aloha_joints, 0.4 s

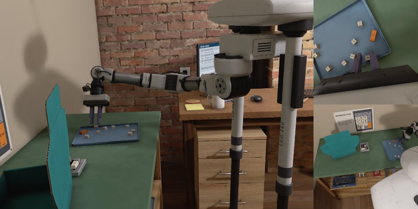R joints 81 80 -74 67 -77 95 -74, 710 -384 40, 21 43 -88, 88 -47 -2, 22. Torso joints 601. Base. Camera 832 965 475, -29 -92 -27, -95 31 -5
[1.406, 1.397, -1.288, 1.169, -1.353, 1.656, -1.298, 0.20, 0.601, 0.000, 0.000, 0.000]

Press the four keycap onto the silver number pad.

[1.408, 1.382, -1.297, 1.161, -1.364, 1.638, -1.298, 0.20, 0.601, 0.000, 0.000, 0.000]
